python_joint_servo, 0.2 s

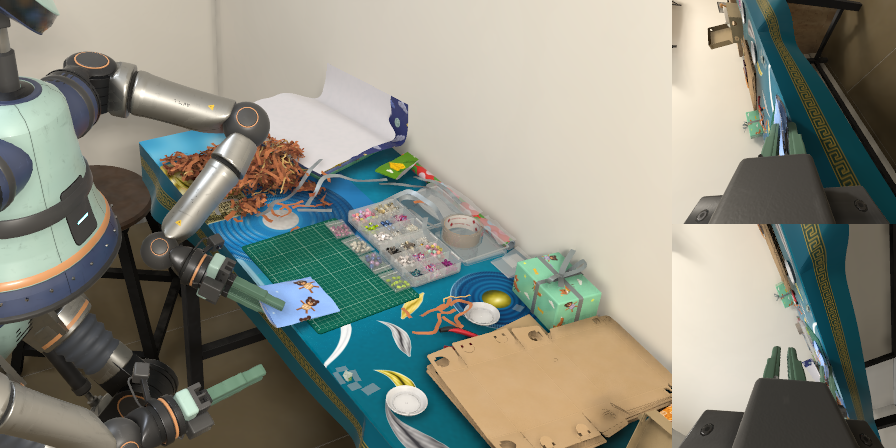R joints 80 60 -125 95 -120 -44 -46, 512 -174 831, 59 81 1, -40 30 -87, 9. L joints 80 13 -127 115 2 -100 37, 466 60 769, 94 3 -35, -35 -1 -94, 11. Torso joints 235. Camera 868 -1152 1808, -20 81 -56, 96 26 4
right.servo_j([1.403, 1.053, -2.177, 1.665, -2.091, -0.768, -0.811])
right.gripper.move(0.009)
left.servo_j([1.397, 0.229, -2.223, 2.015, 0.030, -1.742, 0.647])
left.gripper.move(0.011)
torso.move(0.235)

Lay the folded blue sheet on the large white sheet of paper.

right.gripper.move(0.010)
left.gripper.move(0.000)
